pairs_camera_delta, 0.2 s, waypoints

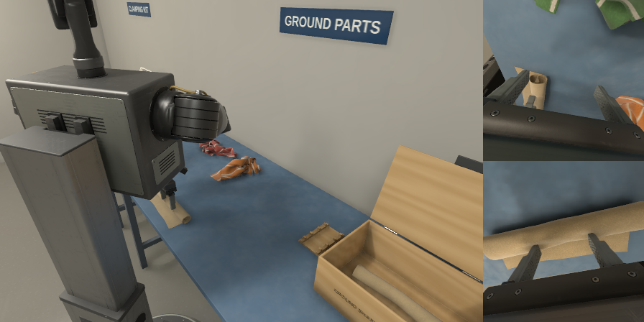R -312 171 1252, 1 87 50, 61 38 -69, 80. L -388 26 1416, 27 95 16, 79 -32 53, 110. Base. Camera 803, -1 -87 -49

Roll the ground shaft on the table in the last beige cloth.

R: position x=+1 y=+1 z=+2 | L: position x=+1 y=+0 z=+0 | base forward=+0 left=+0 turn_left=+0.0
